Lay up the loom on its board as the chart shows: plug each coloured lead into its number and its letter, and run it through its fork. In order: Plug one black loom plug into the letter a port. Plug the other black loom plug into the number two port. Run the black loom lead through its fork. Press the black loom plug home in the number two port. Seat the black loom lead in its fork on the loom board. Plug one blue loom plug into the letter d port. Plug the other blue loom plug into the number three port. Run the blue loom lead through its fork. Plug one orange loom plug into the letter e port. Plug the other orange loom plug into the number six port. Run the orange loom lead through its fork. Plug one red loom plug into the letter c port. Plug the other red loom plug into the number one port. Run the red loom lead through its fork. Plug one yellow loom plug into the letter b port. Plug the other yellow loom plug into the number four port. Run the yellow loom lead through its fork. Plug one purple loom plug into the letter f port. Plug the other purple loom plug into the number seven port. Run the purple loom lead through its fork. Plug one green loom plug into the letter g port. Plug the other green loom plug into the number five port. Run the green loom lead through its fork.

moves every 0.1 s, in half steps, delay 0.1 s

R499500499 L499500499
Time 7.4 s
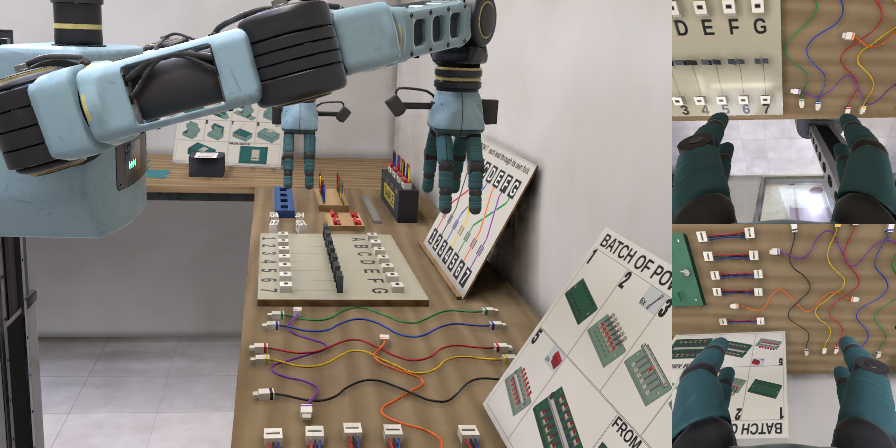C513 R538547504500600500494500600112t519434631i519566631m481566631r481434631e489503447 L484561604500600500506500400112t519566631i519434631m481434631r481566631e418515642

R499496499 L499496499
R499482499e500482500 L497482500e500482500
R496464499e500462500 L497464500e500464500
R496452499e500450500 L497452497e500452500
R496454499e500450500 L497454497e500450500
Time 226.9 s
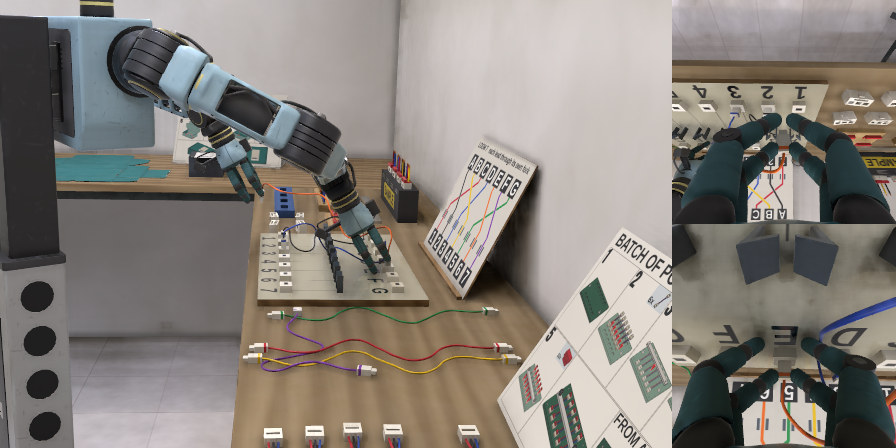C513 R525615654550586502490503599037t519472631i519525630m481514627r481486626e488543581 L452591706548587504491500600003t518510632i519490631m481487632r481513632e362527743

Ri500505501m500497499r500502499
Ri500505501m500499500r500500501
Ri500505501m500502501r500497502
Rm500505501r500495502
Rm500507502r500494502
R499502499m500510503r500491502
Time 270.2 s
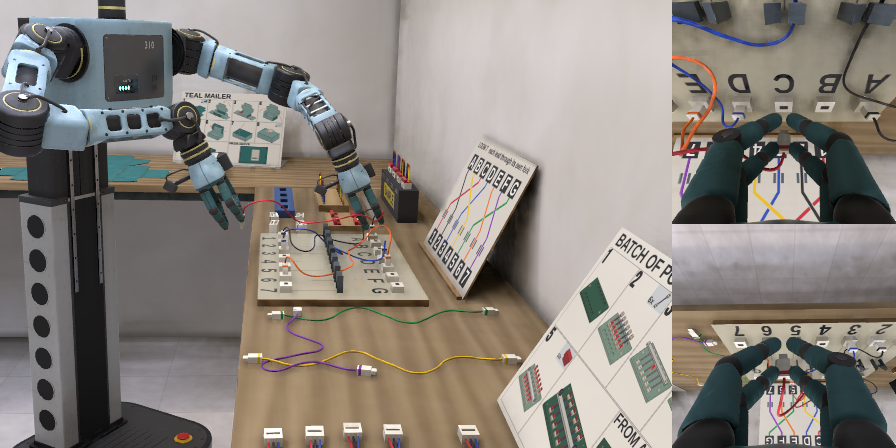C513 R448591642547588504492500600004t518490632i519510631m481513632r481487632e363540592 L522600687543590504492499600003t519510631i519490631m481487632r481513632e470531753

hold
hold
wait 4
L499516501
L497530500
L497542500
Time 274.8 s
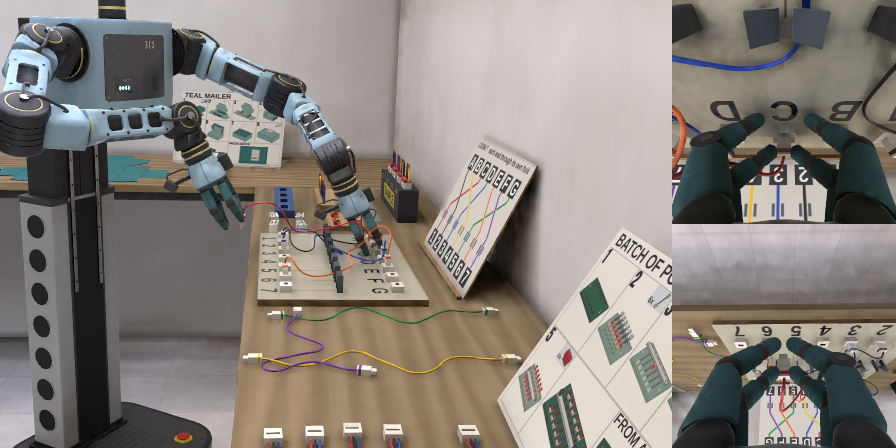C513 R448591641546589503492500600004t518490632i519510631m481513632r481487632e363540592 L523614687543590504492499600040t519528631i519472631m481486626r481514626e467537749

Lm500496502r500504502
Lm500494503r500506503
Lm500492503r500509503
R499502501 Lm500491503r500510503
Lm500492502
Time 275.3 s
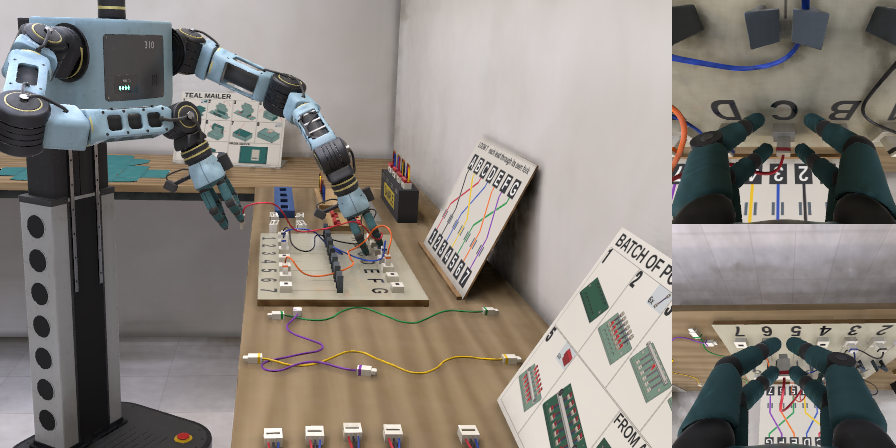C513 R448591641546589503492500600004t518490632i519510631m481513632r481487632e363540592 L522614687543590504492499600040t519528631i519472631m481479630r481522630e467537749

hold
hold
L486486500
L470470499r500501500
L453452497
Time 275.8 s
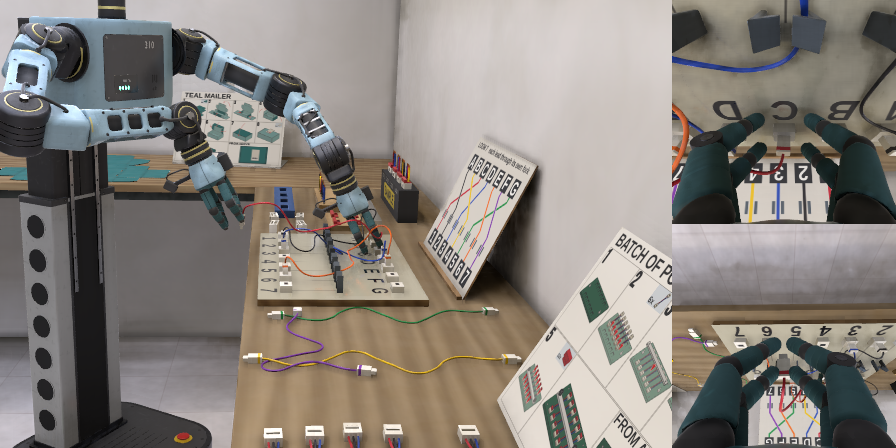C513 R448591641546589503492500600004t518490632i519510631m481513632r481487632e363540592 L521612687543590504492499600040t519528631i519472631m481473631r481527631e467537749

R496500499 L438440496499496504500
R490502496 L416432492493486513500
R483502492 L399432487488476524500
R477502489 L385432484487466534500
R474502486 L379432482485462539500e504486507
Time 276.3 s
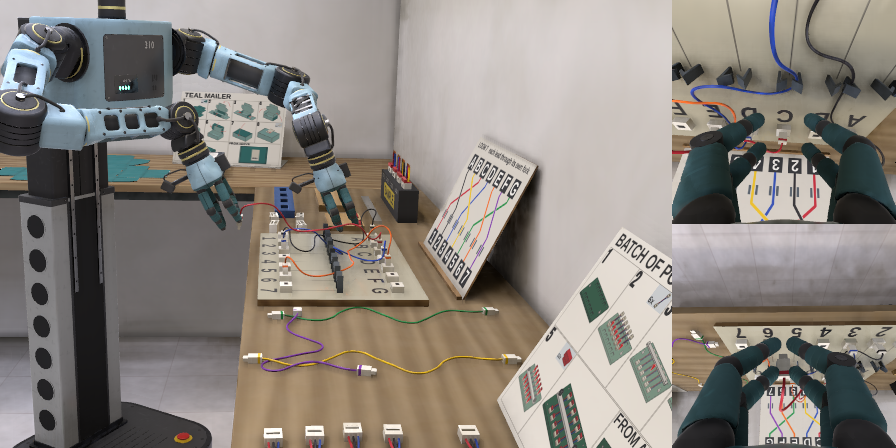C513 R447591641546589503492500600004t518490632i519510631m481513632r481487632e362539591 L505599685535594503483504598040t519528631i519472631m481472631r481528631e469532756

R474502486 L377432482487458543500e504486501
R474502486 L378434483490458543500
R478502488 L392442486494462538500
R483500492 L412454488495470531500
R489500495 L446472493498480520500
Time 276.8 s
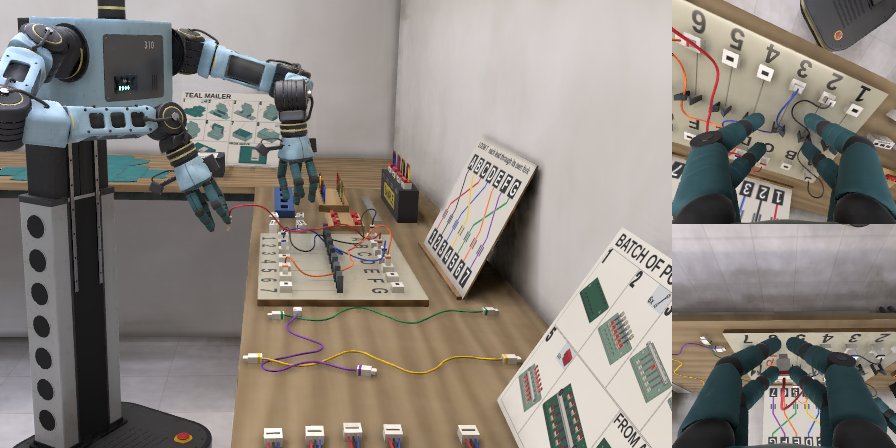C513 R442591637546589503492500600004t518490632i519510631m481513632r481487632e356537590 L479585681507600500454503589040t519528631i519472631m481472631r481528631e470530757

hold
L492496500
L496500502500500503500
hold
hold
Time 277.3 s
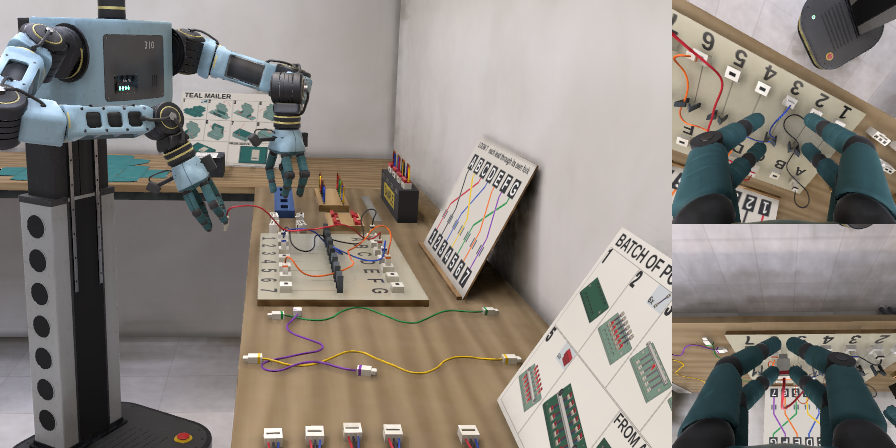C513 R441591637546589503492500600004t518490632i519510631m481513632r481487632e355537589 L474582680501600500448500586040t519528631i519472631m481472631r481528631e470530756

hold
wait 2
L501498479499510501500
R499502501 L503494453500524503500
L508488416499546507500
L512484392499558507500
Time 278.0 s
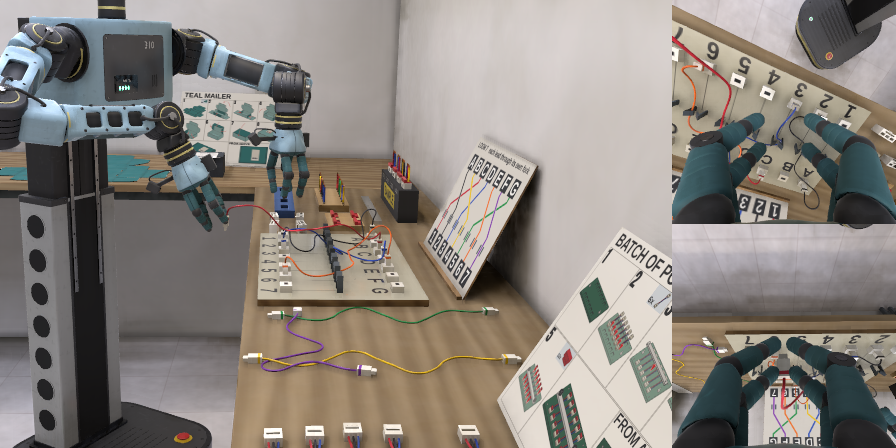C513 R441591637546589503492501600004t518490632i519510631m481513632r481487632e355537589 L474581675499600500456499590040t519528631i519472631m481472631r481528631e470530753

L510484396496556507500
L507486418496546504500
L503492453496528502500
L500496480
hold
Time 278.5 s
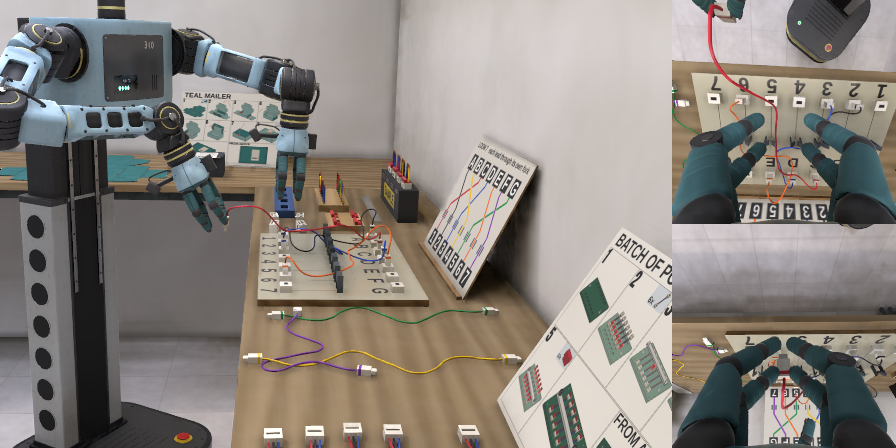C513 R441591637546589503492500600004t518490632i519510631m481513632r481487632e355537589 L476579657494600500489499599040t519528631i519472631m481472631r481528631e466527733

hold
hold
hold
hold
L500502503
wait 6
L506526497
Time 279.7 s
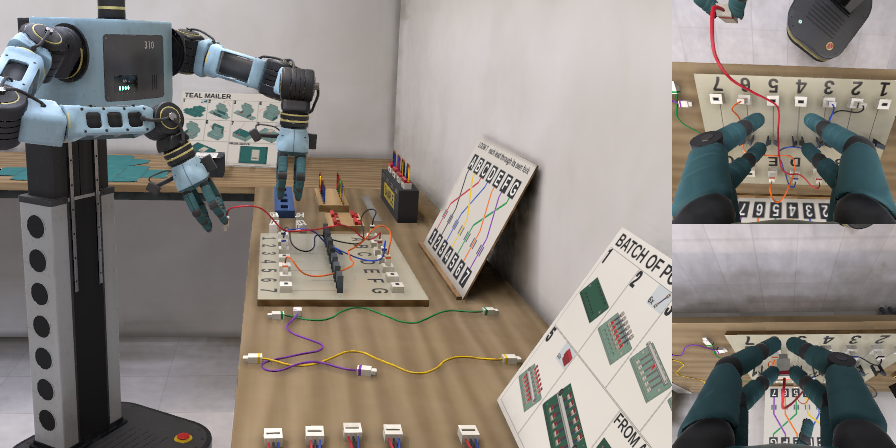C513 R441591637546589503492500600004t518490632i519510631m481513632r481487632e355537589 L477579657494600499489500599040t519528631i519472631m481472631r481528631e466527732

L510552493500498503500
L512582490
L511594488500498503500
L506582494
L500556497
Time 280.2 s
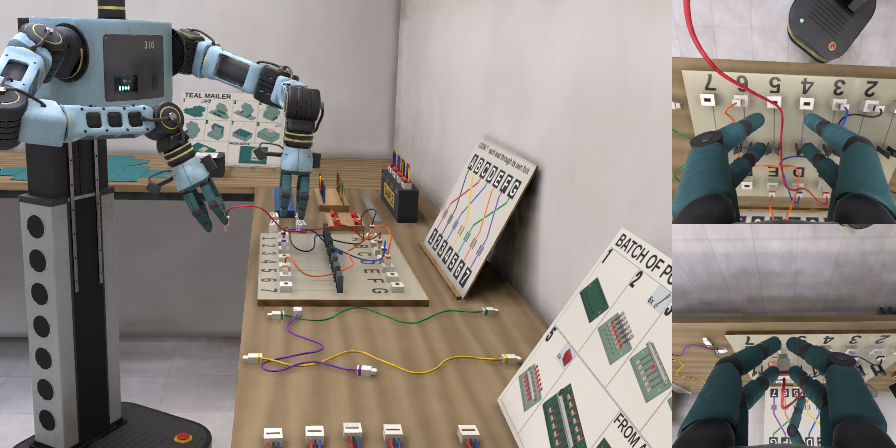C513 R441591637546589503492500600004t518490632i519510631m481513632r481487632e355537589 L479590655492600500488499599040t519528631i519472631m481472631r481528631e463531729

L499530501
hold
hold
hold
hold
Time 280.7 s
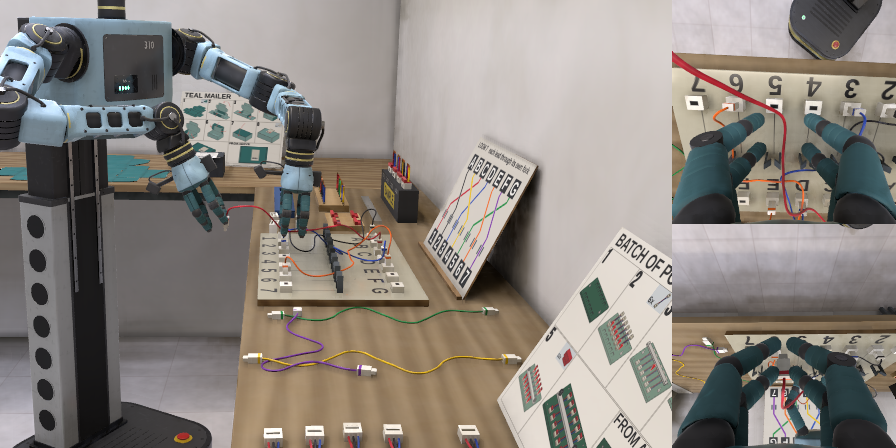C513 R441591637546589503492500600004t518490632i519510631m481513632r481487632e355537589 L479598655492600499488500599040t519528631i519472631m481472631r481528631e461534728

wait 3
Lt500486500i500507501m500507501r500493501
Lt500485500i500511499m500511499r500489499
Lt500484499i500511499m500512499r500489499
Lt500485497i500512498m500512498r500488498
Li500511498m500511498r500489498
Li500511497m500511497r500489497
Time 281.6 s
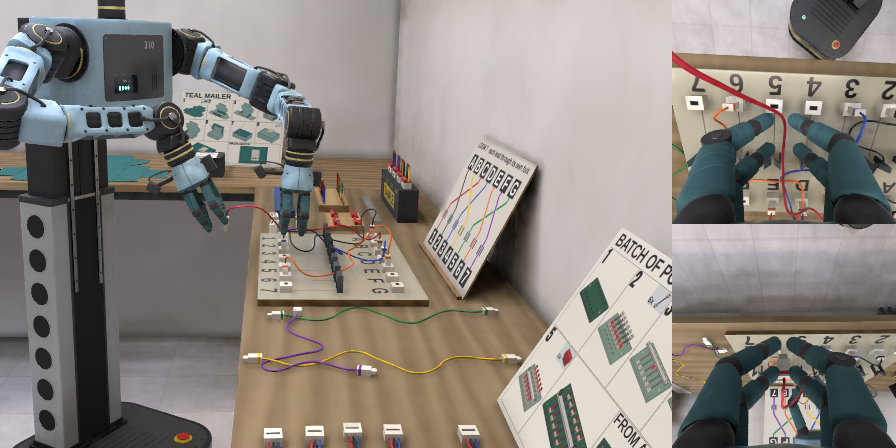C513 R441591637546589503492500600004t518490632i519510631m481513632r481487632e355537589 L479598655492600499488500599009t519509630i519484630m481484631r481517630e461534728

Li500511497m500511497r500489497
Li500510497
Lr500493498
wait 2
R505502521501500499500 L503502517e509496520
R512504545 L508502538499500499500e521498539
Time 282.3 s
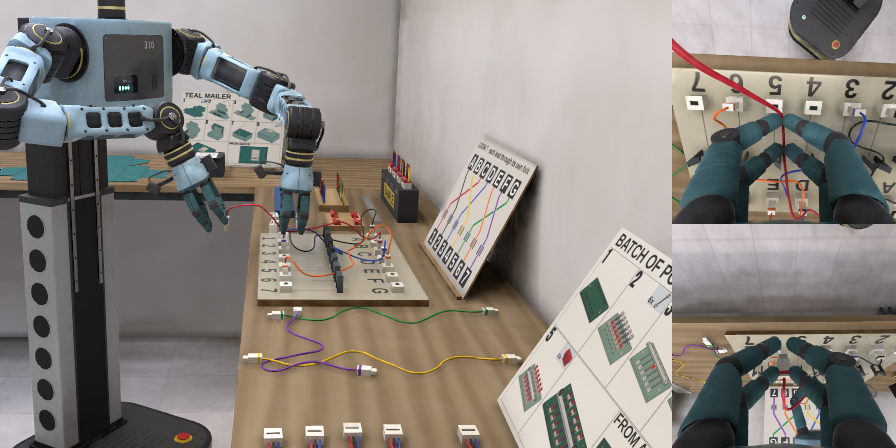C513 R441591637546589503492500600004t518490632i519510631m481513632r481487632e355537589 L479598655492600499488500599000t519506630i519490630m481492630r481508629e461534728

R525506584501500499500 L517502569500502497500e530500570
R535508614501500499500 L525502593500502497500e532502594
R540510635503500497500 L529504608500502497500
R543510640503500497500 L531504615500502497500
R543510643503500497500 L530502617501502496500
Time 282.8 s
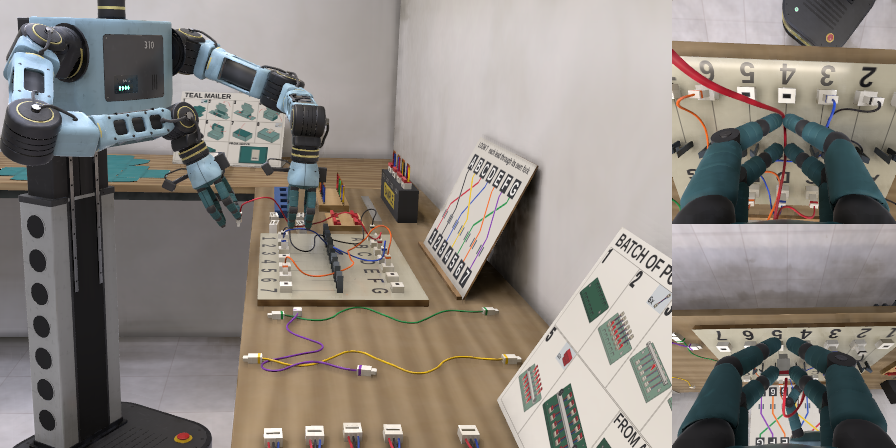C513 R446592655547588505492499600004t518490632i519510631m481513632r481487632e369545596 L483598669494600499489501599000t519506630i519491630m481492630r481508629e467534743

R543508643504500496500 L531502618
R540510643 L531502618503502497500
R540510643506498497500 L531502618
R540510643 L530504617501502496500e490484598
R540510641 L528504615e485478594
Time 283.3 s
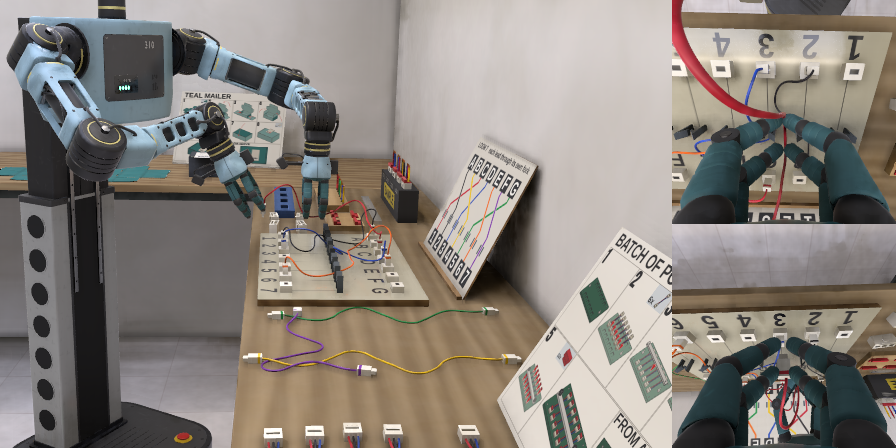C513 R456594686548587507492497600004t518490632i519510631m481513632r481487632e390554617 L490598694497600499491501600000t519506630i519491630m481492630r481508629e468534767

R537516632504500496500 L528508607501502496500
R532524614 L523514594
R522532579 L516520565
R511534544 L508522535
R503526517 L502516513
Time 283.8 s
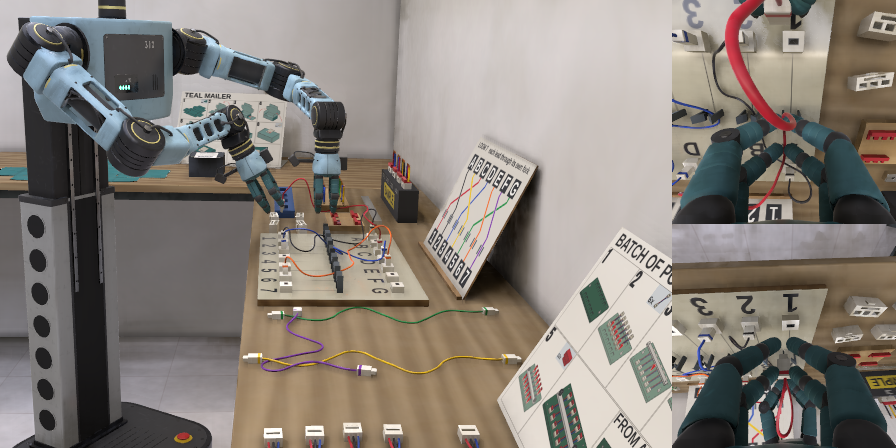C513 R464598713549587508492495600004t518490632i519510631m481513632r481487632e401556641 L496600717500600499492501600000t519506630i519491630m481492630r481508629e464530785

hold
hold
hold
R499502499
hold
hold
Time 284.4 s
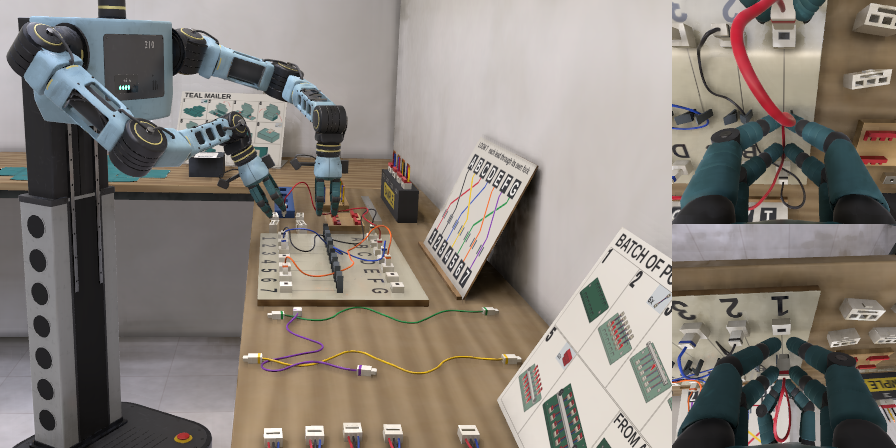C513 R465601716550586509491494599004t518490632i519510631m481513632r481487632e401557644 L496602718500600500492500600000t519506630i519491630m481492630r481508629e464531786

R497502497
L497500497
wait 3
R499500499
hold
hold
R499504499 L497506500
R497512500503498500500 L497524500
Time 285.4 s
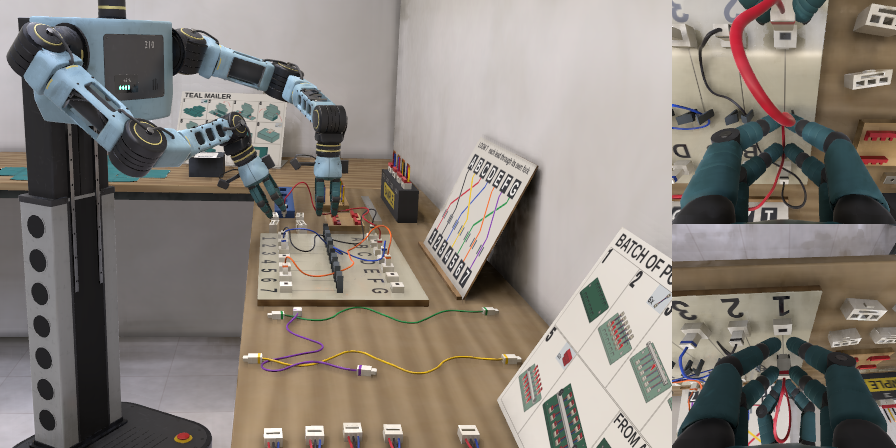C513 R465601715550586509491494599004t518490632i519510631m481513632r481487632e401557643 L496602718500600500492500600000t519506630i519491630m481492630r481508629e464531785

R496520502503496500500 L497546500
R496526502503496500500 L497560500
R496528502501496501500 L496562499
R496528502 L497554500
R497526500 L496544502
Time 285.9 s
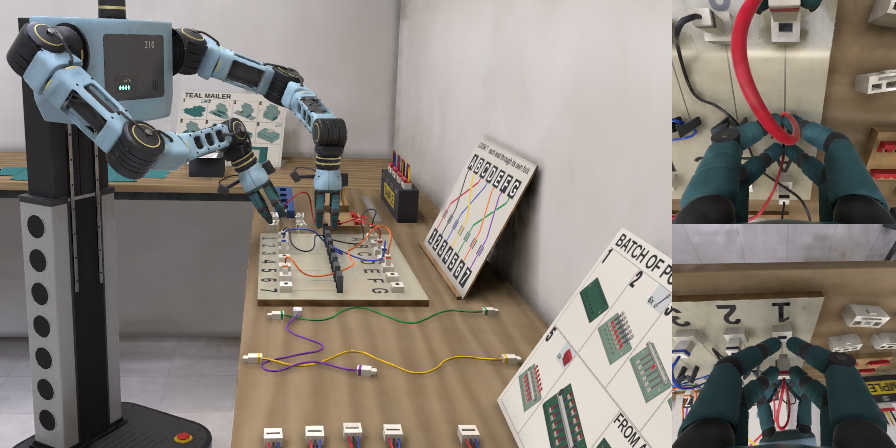C513 R465605715549586511489493599004t518490632i519510631m481513632r481487632e400558643 L496611718499600500492500600000t519506630i519491630m481492630r481508629e464534783

R497520500 L497528506
R497514500 L497514511
R497508500 L497500511
L497492511
R499504499 L497486506
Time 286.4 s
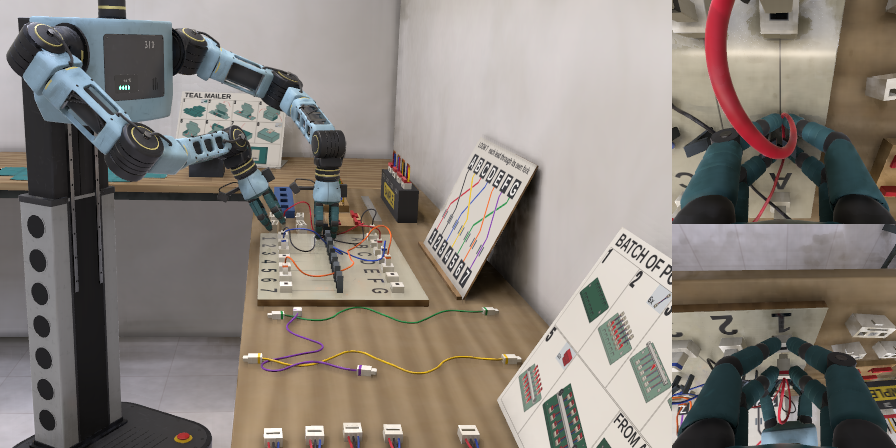C513 R465609716549586512489493599004t518490632i519510631m481513632r481487632e399559643 L496617719500600500492500600000t519506630i519491630m481492630r481508629e463536783

L497484503501500499500
hold
L497494500
hold
hold
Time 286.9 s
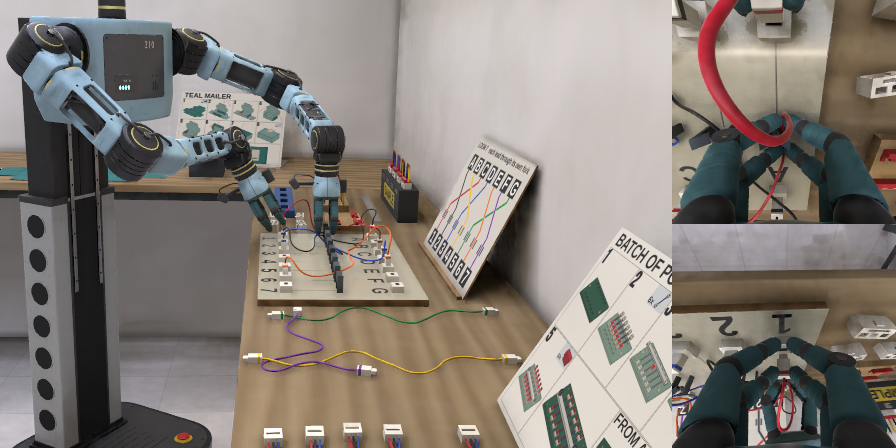C513 R465610715549586512489493599004t518490632i519510631m481513632r481487632e399559643 L496614720500600500492500600000t519506630i519491630m481492630r481508629e463535785

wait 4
R496500502
hold
hold
hold
R499502501497502500500
R499502501494504500500
R499504501
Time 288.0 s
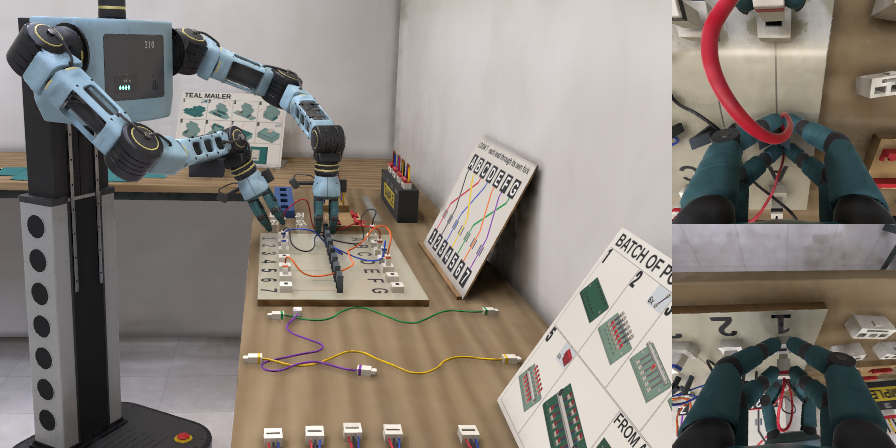C513 R465610716549587511489493599004t518490632i519510631m481513632r481487632e399559644 L496614720500600500492500600000t519506630i519491630m481492630r481508629e463535785

R499508499
R499512499
R499514499499500499500
R496514499
R496512499
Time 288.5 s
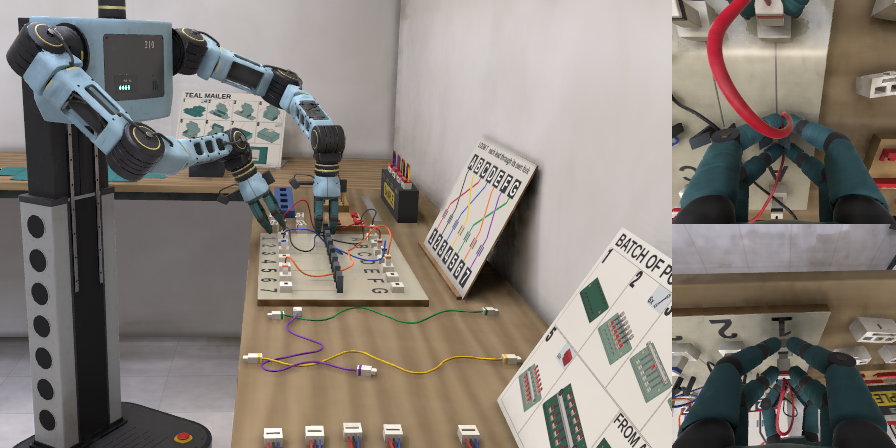C513 R465611716549587509491495599004t518490632i519510631m481513632r481487632e399559645 L496614720500600500492500600000t519506630i519491630m481492630r481508629e463535785

R497514500
R499516499m500463475
R499516499
hold
L500502500
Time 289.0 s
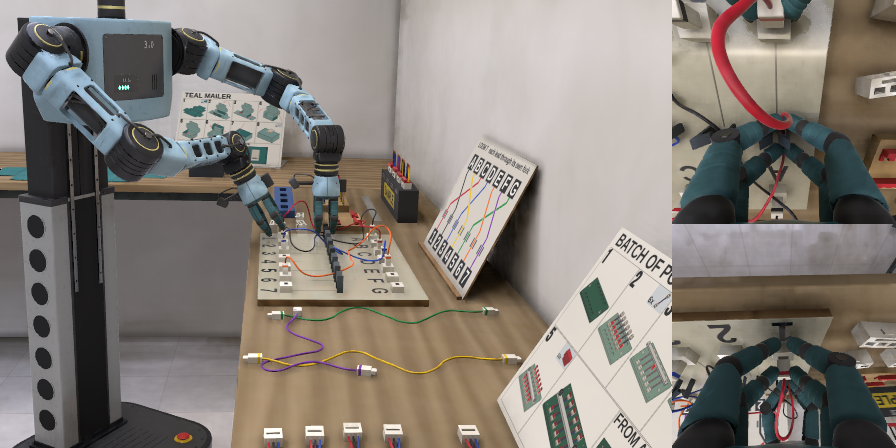C513 R464613716550586508490496599004t518490632i519510631m481513632r481487632e399560645 L496614720500600500492500600000t519506630i519491630m481492630r481508629e463535785

hold
hold
R500514497
R500518497
R500520497
R501518499
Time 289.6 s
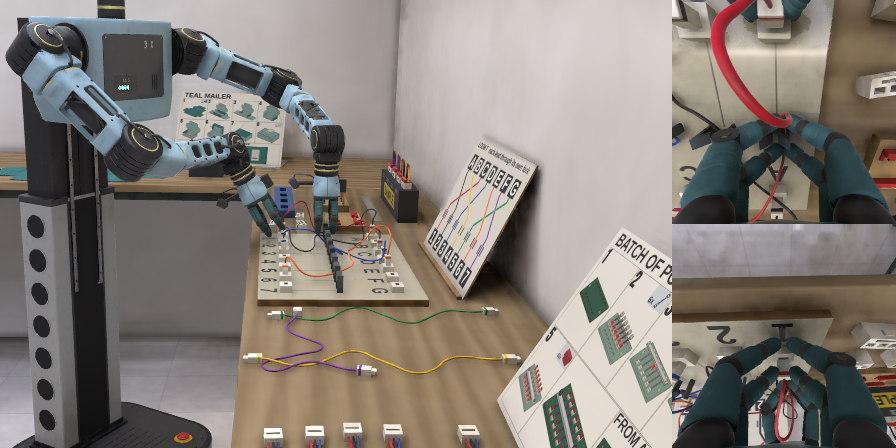C513 R464614716550586508490496599004t518490632i519510631m481513632r481487632e398560645 L496614720500600500492500600000t519506630i519491630m481492630r481508629e463535785

hold
hold
hold
R500504500
R500496500
R500496500
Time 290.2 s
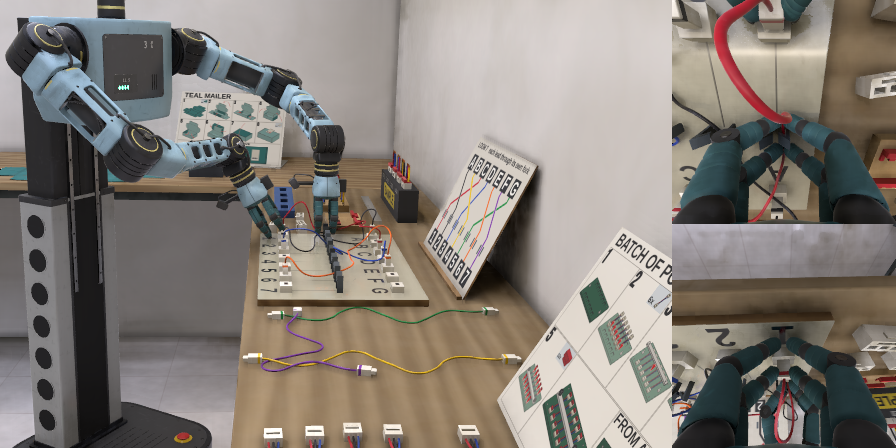C513 R464614716550586508490496599004t518490632i519510631m481512632r481487632e398560645 L496614720500600500492500600000t519506630i519491630m481492630r481508629e463535785

hold
hold
hold
R499504501t500488499i500512500m500474480r500527480 Lt500516502i500488502m500487502r500513502
R497508500t500482500i500518500m500482485r500519485 Lt500518502i500486502m500485502r500516502
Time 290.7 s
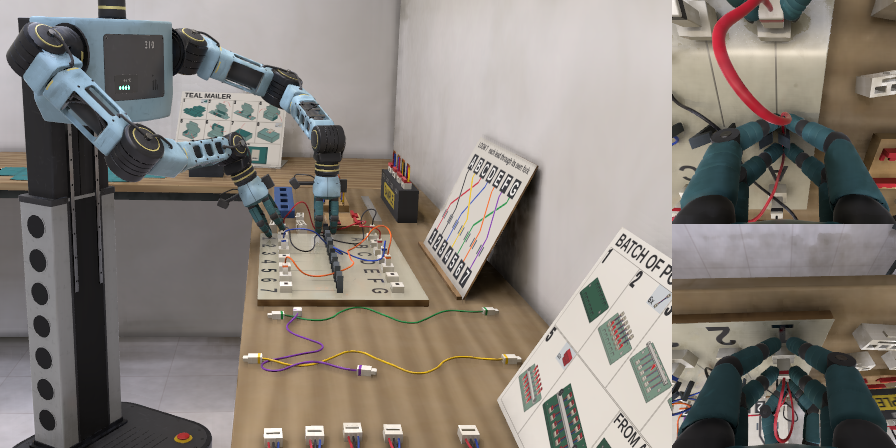C513 R465614716549587508491496599005t518489632i519511631m481513632r481487632e399560646 L496614720500600500492500600000t519506630i519491630m481492630r481508629e463535785

R497508500m500485487r500516487 Lt500516501m500485502r500516502
Rm500487490r500513489 Lt500503499i500495500m500495500r500505500
Rt501495500m500490492r500511491 Lt500498500i500500499m500501500r500499500
Rt501494500m500492494r500509493 Lt500497500
Rm500495496r500507496 Lt500498500i500502500
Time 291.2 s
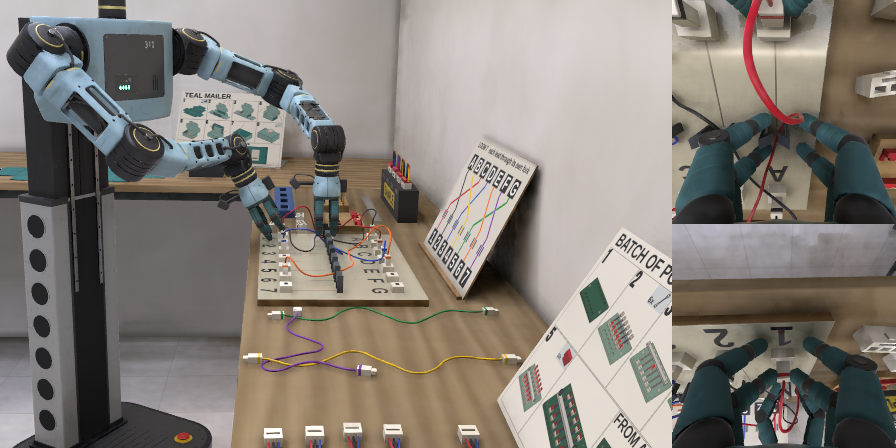C513 R465615716549587508491496599036t518476630i519528631m481513626r481486626e399560646 L496614720500600500492500600025t519521631i519479631m481479631r481521631e463535785

Rt501494501m500497498r500505498 Li500501500
Rt501494501m500499500r500502500
Rm500502501r500500501
Rm500504502r500497502
Rm500506503r500495502
Rt500497501m500509503r500492503
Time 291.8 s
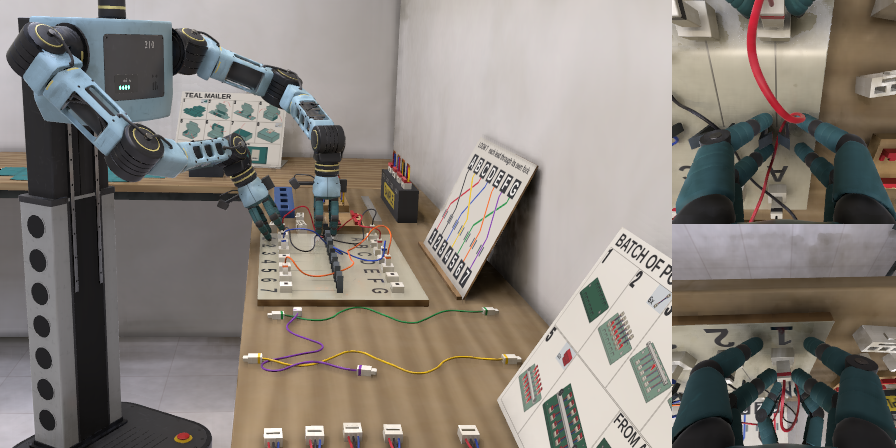C513 R465614716549587508490496599041t519471631i519528631m481516627r481484627e398560646 L496614720500600500492500600023t519520631i519480631m481481631r481520631e463535785

Rt500498501m500510503r500490503
Rr500492502
hold
Rt500499501r500497501
hold
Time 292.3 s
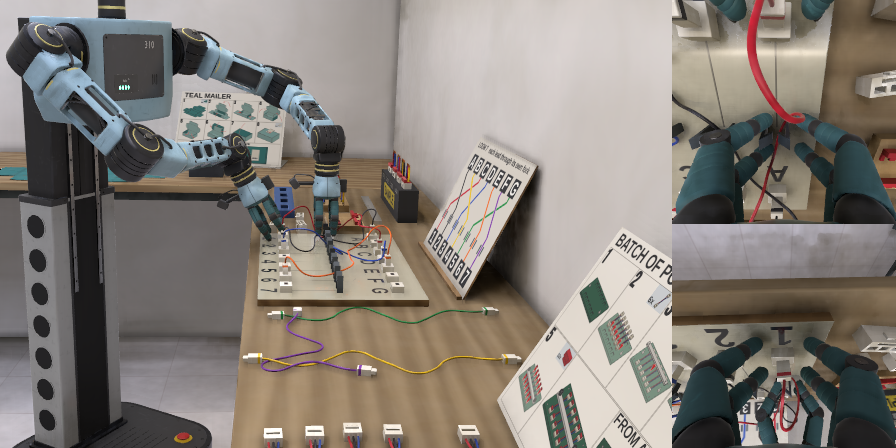C513 R465614716549587508491496599041t519470631i519528631m481527631r481473631e398560646 L496614720500600500492500600023t519520631i519480631m481481631r481520631e463535785

Rt500499501r500499500
R499502499 L497500500
R491496497t500499500 L497492500
R482486496t500499500e502496483 L497480500
R467468497t500501499 L499462499
R456454494 L499446499
R453442494 L497430500e505468513
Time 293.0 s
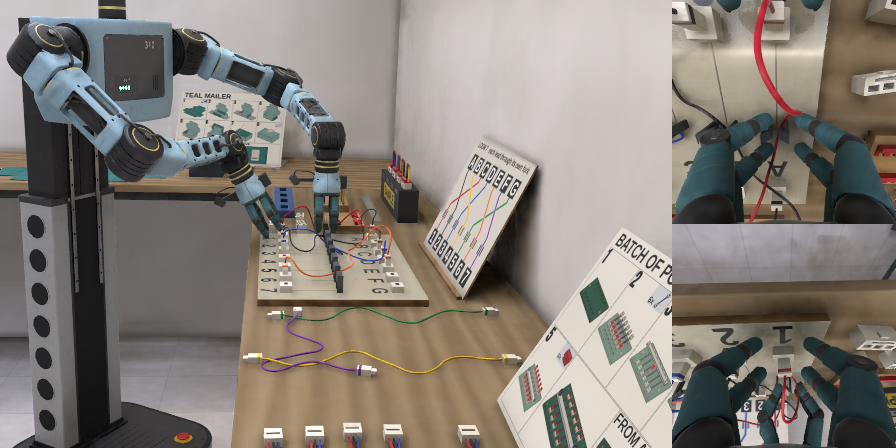C513 R462612715549587508491496599042t519470632i519528631m481527631r481472631e399559644 L496611720500600500492500600023t519520631i519480631m481481631r481520631e463534786

R459432494t500501500 L497414500
R473420496 L497396500
R484416499 L497384500
R492426500 L499396499
R496444499 L499422499
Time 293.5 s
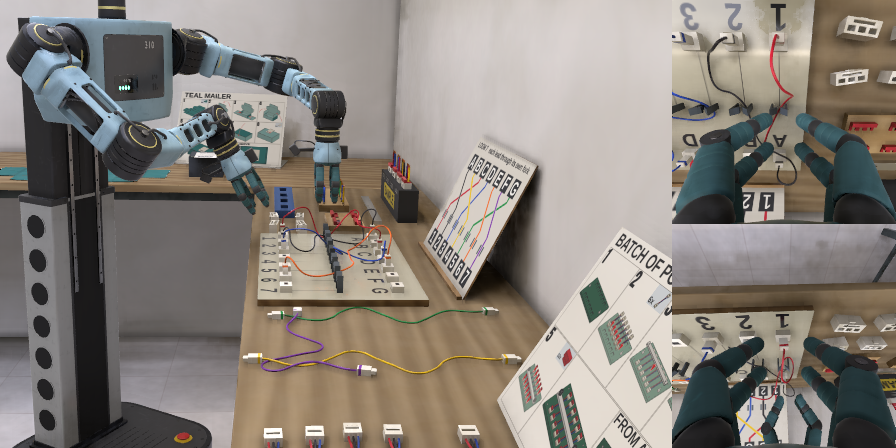C513 R455596714549587509490496599040t519472631i519528631m481527631r481472631e399557639 L496591720501600500492500600023t519520631i519480631m481481631r481520631e463526789

R497468500 L497456500
L497480500
hold
hold
hold
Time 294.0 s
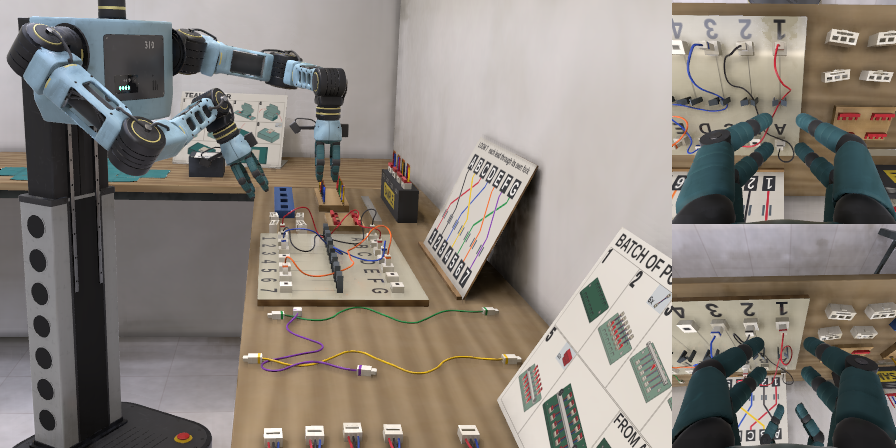C513 R454589714549587508490496599040t519472631i519528631m481527631r481472631e401555639 L496581720500600500492500600023t519520631i519480631m481481631r481520631e464523790

hold
B501498501
B503493504
R497500497 B505488507
B507483509
B508479512
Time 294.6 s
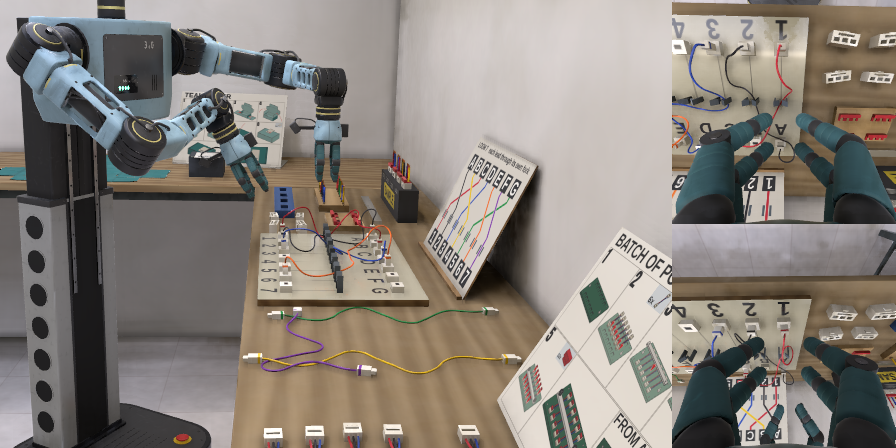C513 R454589713549587509489496599040t519472631i519528631m481527631r481472631e402555637 L496581719500600500491500600023t519520631i519480631m481481631r481520631e463523788

B510474515
B513470517
B515466520
B516461522
B518457524
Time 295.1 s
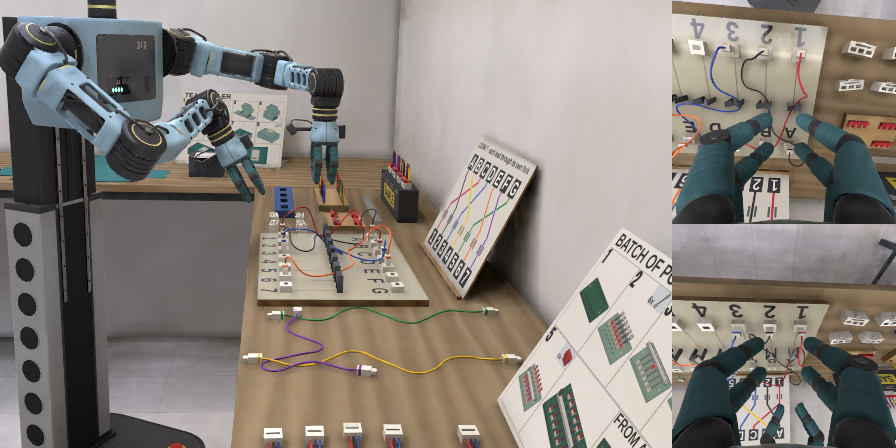C513 R453588702549587512484496599040t519472631i519528631m481527631r481472631e405555623 L494581711500600500485500599023t519520631i519480631m481481631r481520631e457523778

B519454526
B521451528
B523447530
B524444532
B525442534
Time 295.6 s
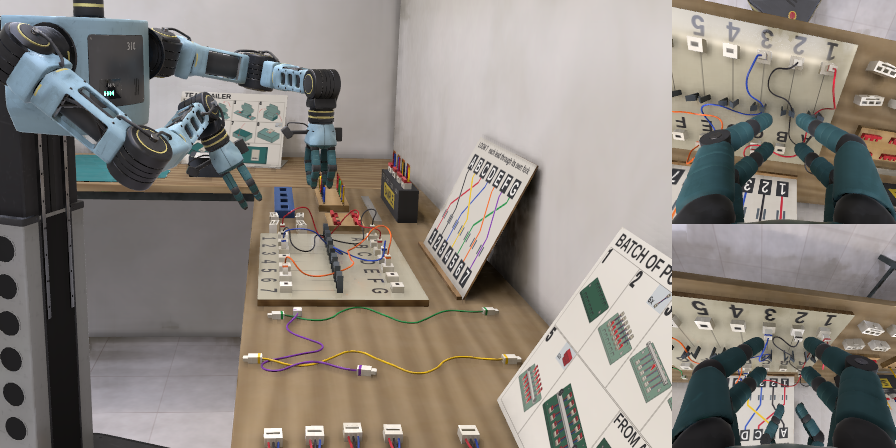C513 R452588683547587516473496596040t519472631i519528631m481527631r481472631e413555600 L492581696500600500475500597023t519520631i519480631m481481631r481520631e449523759

B526440535
B527438536
B528436537
B529434537
B529433538
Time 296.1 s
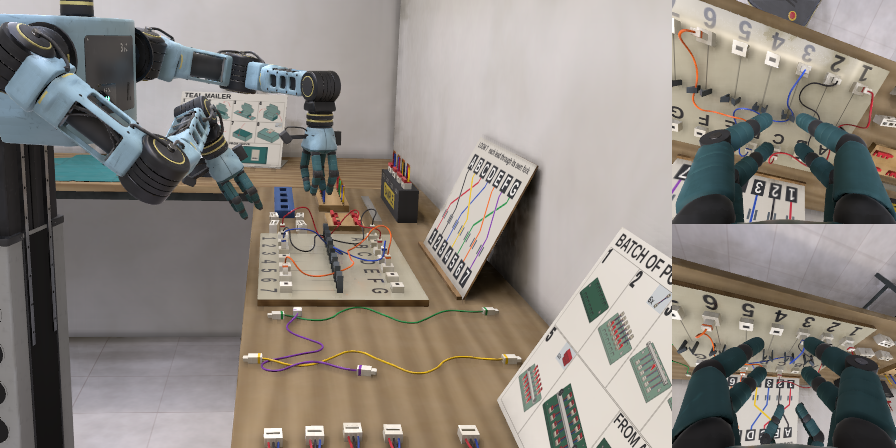C513 R454588659544587523461496592040t519472631i519528631m481527631r481472631e427555572 L492581678500600500462500592023t519520631i519480631m481481631r481520631e440523734

B529433539
B529432539
B530432539
B530433539
B529434538
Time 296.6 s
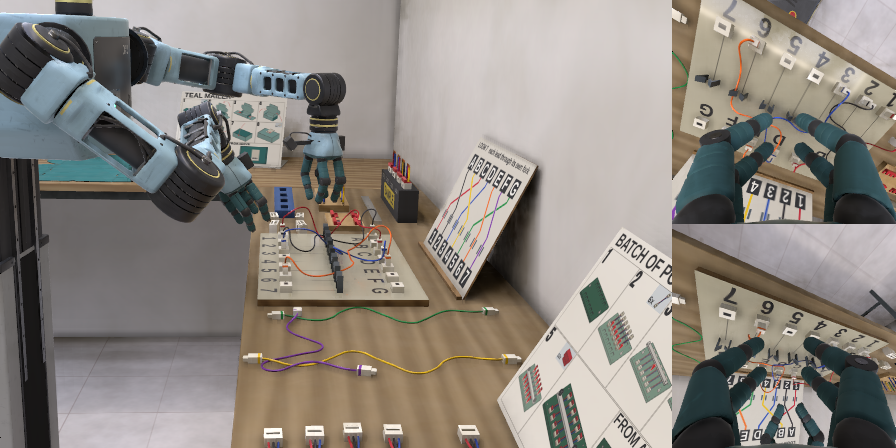C513 R460588633541587529448496585040t519472631i519528631m481527631r481472631e446555542 L495581657500600500449500586023t519520631i519480631m481481631r481520631e435523705

B528434537
B528435537
B528437536
B526440535
B525442533
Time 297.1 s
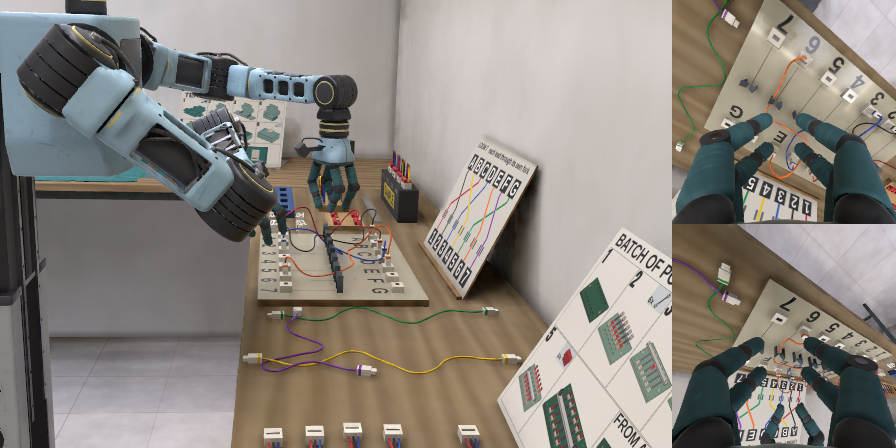C513 R470588609536587535436496577040t519472631i519528631m481527631r481472631e468555517 L500580637500600500437500578023t519520631i519480631m481481631r481520631e435523676

B524444532
B523447531
B521450529
B520453526
B518457524
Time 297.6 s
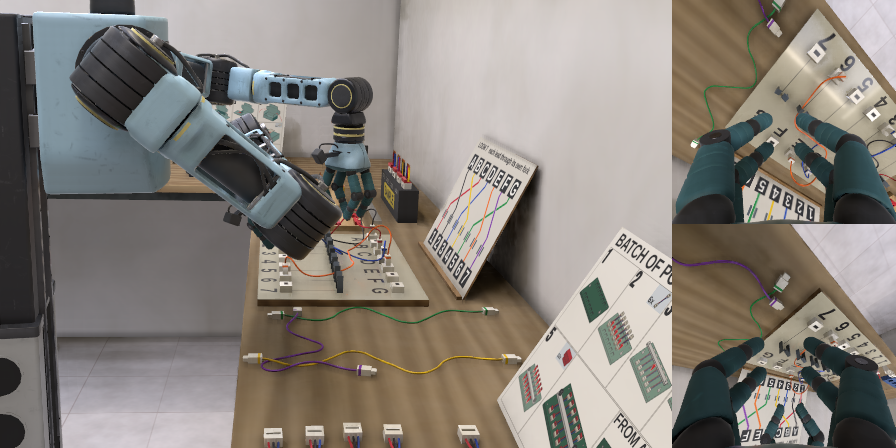C513 R480588590532587539427496568040t519472631i519528631m481527631r481472631e490555499 L507581622500600500428500569023t519520631i519480631m481481631r481520631e437523653

B516461522
B514465520
B513470518
B511474515
B509478512
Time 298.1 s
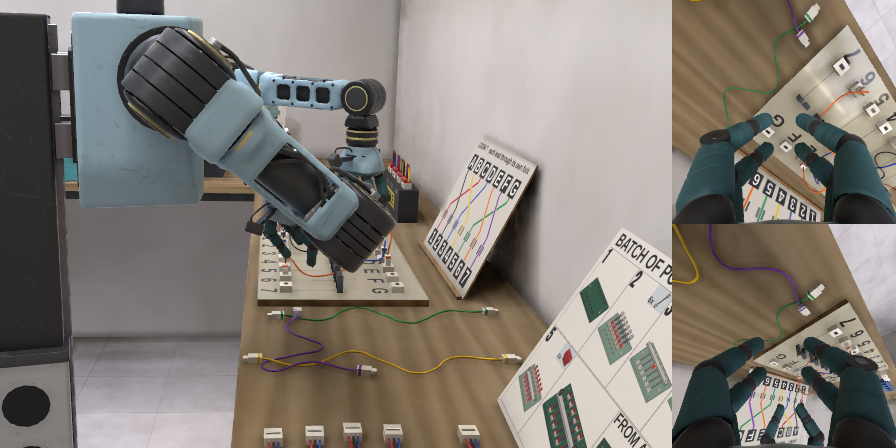C513 R489588578528587541422496562040t519472631i519528631m481527631r481472631e506555488 L513580612500600501423500563023t519520631i519480631m481481631r481520631e441523637

B507483510
B505488507
B503493504
hold
hold
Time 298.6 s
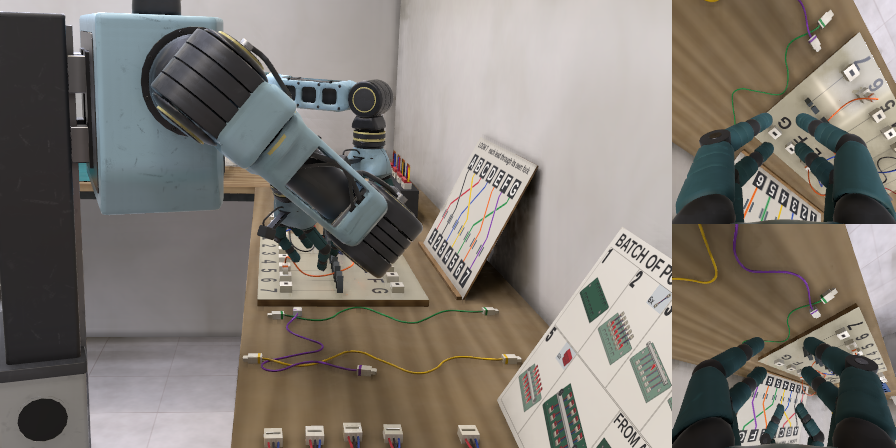C513 R493588573527587542420496560040t519472631i519528631m481527631r481472631e512555484 L516581608500600501421500561023t519520631i519480631m481481631r481520631e443523631

hold
hold
hold
R511502483t500505500i500495500m500495500r500505500 L493504482500506503500
R526504464 L482508464499512507500
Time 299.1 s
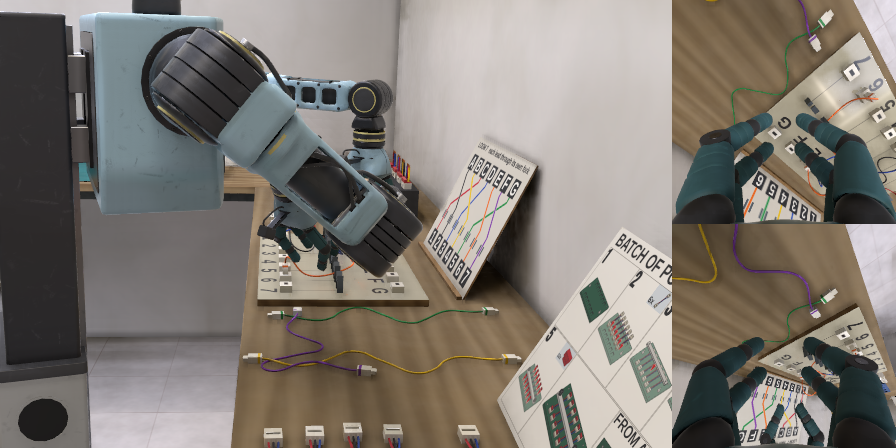C513 R492588573527587542420496560040t519472631i519528631m481527631r481472631e512555484 L516581608500600500421500561023t519520631i519480631m481481631r481520631e443523631

R551506435t500505500i500495500m500495500r500505500 L470516433496520516500
R570508412t500505500i500495500m500495500r500505500 L460522409495528523500
R582510396t500503499i500496499m500497499r500503499 L451526392492534526500
R587510389t500509497i500486496m500487496r500513496 L448526387491536527500
R588510388t500503499i500496499m500496499r500504499 L448526384489536526500
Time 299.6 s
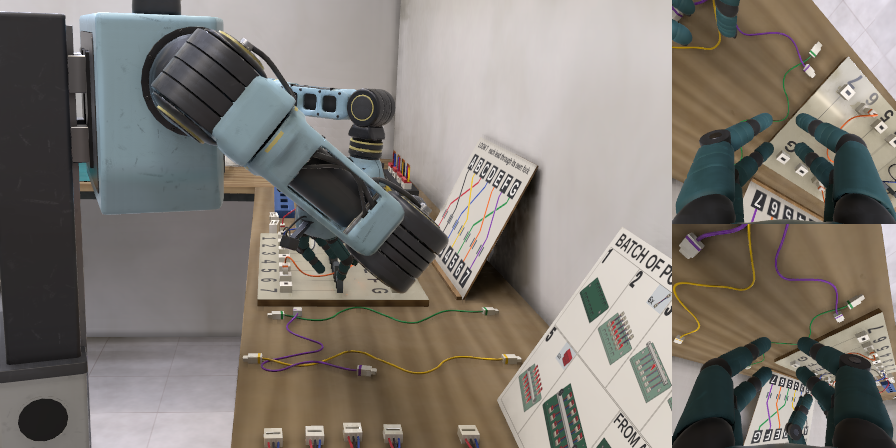C513 R504589560527586543420496559025t519480631i519521631m481521631r481479631e519555467 L509584594488599499432493573023t519520631i519480631m481481631r481520631e447526629

R589510386t500506498i500491497m500490497r500510497 L446528385488536527500
R591510388t500496502i500505502m500505502r500495502 L446528385485536527500
R591510388 L446528385484536526500e556530459
R589510389 L446528385481536526500
R588510388r500497501 L446530385481534526500
